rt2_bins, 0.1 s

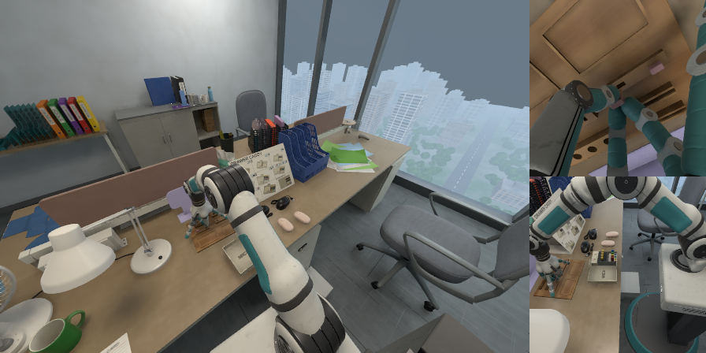R 683 96 806, 0 0 -100, 100 6 0, 6, tips 0 -11 146, 102 -33 138, 7 9 147, -7 9 147, -103 -33 137. Base. Camera 18 142 1550, 68 -42 -60, -52 -85 0

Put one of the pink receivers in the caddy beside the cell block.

0 121 118 136 128 128 129 255 128 128 128 128 128 128 128 128 128 128 128 128 128 128 128 128 128 128
